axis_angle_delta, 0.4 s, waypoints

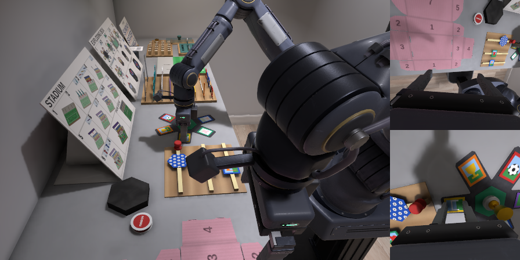R 471 -162 15, 0 0 -100, -10 -99 0, 36. L 383 372 254, 0 -26 -97, -1 -96 26, 110. Base. Camera 491 612 567, -6 -82 -57, -100 7 1

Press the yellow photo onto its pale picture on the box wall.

right position: -0.1 0.2 3.1; rotation: 0.61 0.04 -0.79 0.7
left position: 0.0 0.0 0.0
base: 0.0 0.0 0.0
